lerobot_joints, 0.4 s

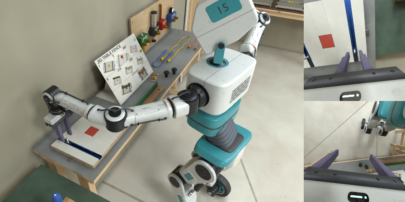R joints 155 67 -114 110 126 -116 46, 310 -339 292, -1 0 -100, 0 100 0, 128. L joints 89 66 -80 50 84 -96 -1, 477 622 66, 1 0 -100, -27 96 0, 39. Torso joints 328. Base. Camera -398 930 965, 53 -56 -63, -72 -69 0
{"right_j1.pos": 154.8, "right_j2.pos": 67.5, "right_j3.pos": -114.2, "right_j4.pos": 110.5, "right_j5.pos": 126.3, "right_j6.pos": -115.5, "right_j7.pos": 46.1, "right_grip.pos": 100, "left_j1.pos": 88.7, "left_j2.pos": 66.0, "left_j3.pos": -79.6, "left_j4.pos": 49.6, "left_j5.pos": 83.7, "left_j6.pos": -96.0, "left_j7.pos": -0.8, "left_grip.pos": 31, "t1.pos": 327.9, "forward.pos": 0.0, "left.pos": 0.0, "turn_left.pos": 0.0}

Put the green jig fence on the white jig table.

{"right_j1.pos": 154.8, "right_j2.pos": 67.5, "right_j3.pos": -114.2, "right_j4.pos": 110.5, "right_j5.pos": 126.3, "right_j6.pos": -115.5, "right_j7.pos": 46.1, "right_grip.pos": 100, "left_j1.pos": 89.6, "left_j2.pos": 70.0, "left_j3.pos": -76.9, "left_j4.pos": 69.1, "left_j5.pos": 84.8, "left_j6.pos": -100.7, "left_j7.pos": 2.5, "left_grip.pos": 39, "t1.pos": 327.9, "forward.pos": 0.1, "left.pos": -0.1, "turn_left.pos": 0.0}
